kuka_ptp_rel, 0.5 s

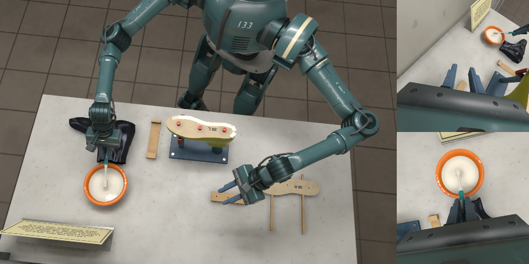R joints 66 20 -61 63 -124 74 4, 652 -125 137, 35 16 -92, 52 -85 5, 12. L joints 70 71 -68 102 -89 51 -8, 552 302 262, 57 -41 -71, -58 -81 1, 28. Torso joints 444. Base. Camera 797 325 1346, -32 -18 -93, -58 81 4

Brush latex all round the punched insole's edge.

R: PTP_REL {A1 0.94, A2 3.22, A3 3.29, A4 14.37, A5 6.13, A6 7.37, A7 -7.68}
R: GRIP(0.0)
L: PTP_REL {A1 -0.02, A2 -0.01, A3 -0.01, A4 -0.06, A5 0.04, A6 -0.03, A7 -0.06}
